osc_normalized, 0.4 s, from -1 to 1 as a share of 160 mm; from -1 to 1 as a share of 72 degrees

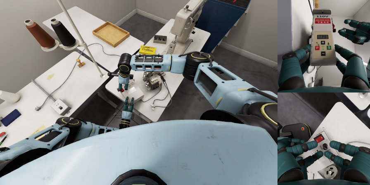R 457 25 139, 4 20 -98, 99 -15 1, 24, tips 19 -20 109, 19 20 109, -19 9 121, -19 -9 121. L 366 -4 68, 93 -37 5, -6 -1 100, 49, tips 19 30 131, 19 -35 131, -19 -35 131, -19 30 131. Base. Head -12 65. Camera 115 -11 716, 42 -9 -90, -21 -98 0

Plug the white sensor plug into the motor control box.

[-0.351, -0.389, 0.035, 0.015, 0.005, 0.277, 0.58, 0.000, 0.000, 0.000, 0.000, 0.000, 0.000, 0.000, 0.015, 0.016, 0.000, -0.021, 0.021, -0.001, -0.003, 0.001, 0.000, 0.000, 0.000, 0.40, 0.000, 0.000, 0.000, 0.000, 0.000, 0.000, 0.000, 0.000, 0.000, 0.000, 0.000, 0.000, 0.000, 0.000, 0.000, 0.000, 0.000]
